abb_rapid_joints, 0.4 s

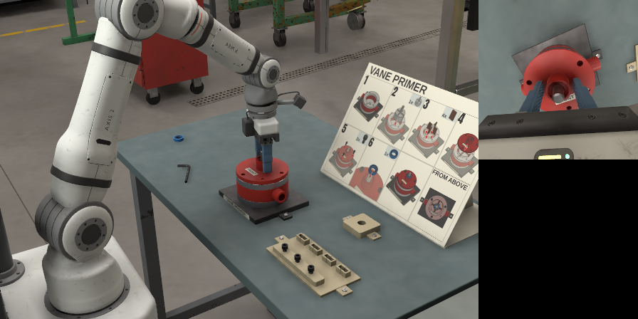R joints -15 20 108 -1 52 29, 533 124 951, 0 -1 -100, -25 -97 1, 48. Torso joints 439. Camera -119 -1048 1632, 40 80 -45, 88 -47 -4
MoveAbsJ [-14.9,20.3,107.5,-0.6,52.4,29.4], vmax, fine, tool0;
g_MoveTo 48.4;
Set_torso [439.3];

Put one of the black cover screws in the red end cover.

MoveAbsJ [-14.8,19.0,106.3,-0.6,54.9,29.4], vmax, fine, tool0;
